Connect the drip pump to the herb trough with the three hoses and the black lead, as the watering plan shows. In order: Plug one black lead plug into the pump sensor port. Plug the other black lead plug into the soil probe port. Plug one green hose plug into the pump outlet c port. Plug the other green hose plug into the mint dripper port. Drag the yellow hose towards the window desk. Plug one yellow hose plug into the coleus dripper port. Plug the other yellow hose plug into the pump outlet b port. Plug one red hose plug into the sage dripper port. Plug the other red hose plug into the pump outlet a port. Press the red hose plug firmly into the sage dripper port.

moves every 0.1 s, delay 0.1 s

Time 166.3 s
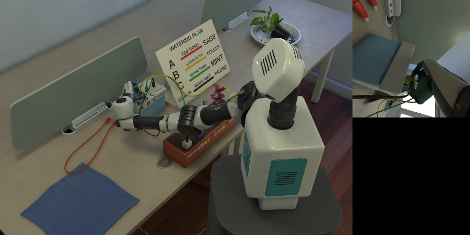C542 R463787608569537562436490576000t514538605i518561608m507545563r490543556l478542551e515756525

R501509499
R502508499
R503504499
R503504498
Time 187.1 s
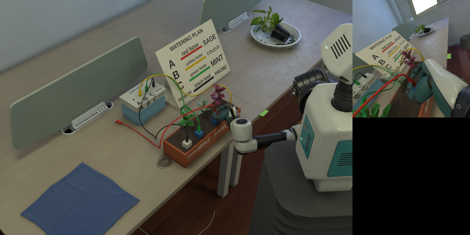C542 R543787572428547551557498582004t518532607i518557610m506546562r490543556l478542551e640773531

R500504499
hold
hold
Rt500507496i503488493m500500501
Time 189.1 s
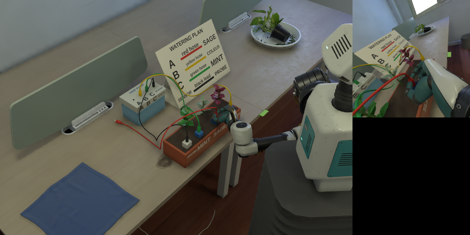C542 R543791572427546551557498582003t520533606i519557610m506546563r490543556l478542551e641773529

R500512498
R500510497
hold
R500506497
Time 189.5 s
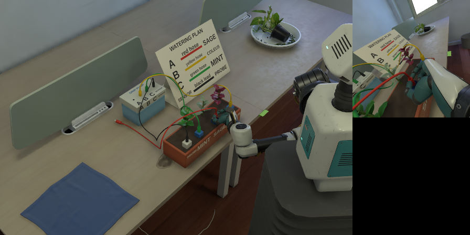C542 R543792572428546551557498582003t521534606i519557610m506546563r490543556l478542551e641774528

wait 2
R500501498t499518489i505477483
R500497498t499517490i505478484
R499496498t498516491i504479485
Rt499515492i504480486
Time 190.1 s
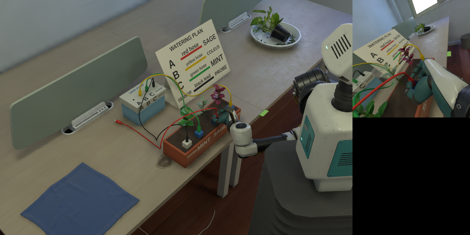C542 R543792572428547551557498582003t521534606i518557610m506546563r490543556l478542551e641774529

Rt499514492i504481487
R500498498t500514492
hold
Rt500507496i502490494
Rt501500500i500499500
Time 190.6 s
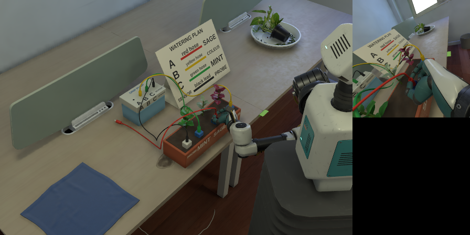C542 R543792572428547551557498582003t520534606i518557610m506546563r490543556l478542551e641774528

Rt500498500i500502500
Rt500495500i499504499
Rt498489499i499512497m500499503r500499502l500499501
Rt496479505i497524497m500499505r500496503l500499504
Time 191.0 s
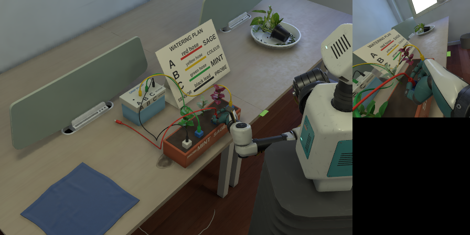C542 R543792572428547551557498582008t520530606i518561610m506546563r490543556l478542551e641774528

Rt497481513i497527512m500500506r500499505l500499503
Rt498477517i498527517m500500506r500499503l501499505
Rt500482512i500515513m500499505r500501505l500500503
Rt500487505m500499504r500499505l500500503
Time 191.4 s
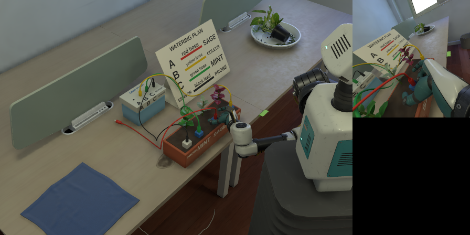C542 R543792572428547551557498582052t517504622i515596624m506545570r490541561l478540556e641774528

Rt499495501i500502500m500499503r500499505l500500502
Rt499498500r500500502
R504498496t499499500r500500501
R512497490l501499501
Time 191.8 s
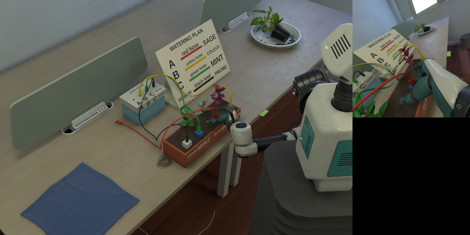C542 R543791572428547551557498582061t516495625i515600625m506543574r490540566l478540558e641774528

R523496482
R534495474500500499500
R532483473501499499500
R519462478502497500500
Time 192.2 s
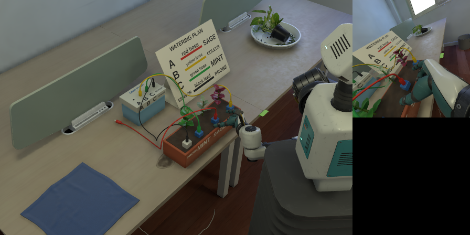C542 R553790564428548551557498582062t515494624i515600625m506543574r490540566l479539559e649772521

R494448489504494502500
R469449502508490502500
R451456511510488503500
R444461516511489504500
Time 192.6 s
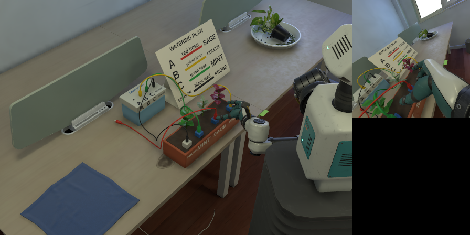C542 R549772561423543547549493587062t515494624i515600625m506543574r490540566l479539559e651771518

R443464516509491505500
R442463515507492505500
R440469509502493506500
R437480501497494507500
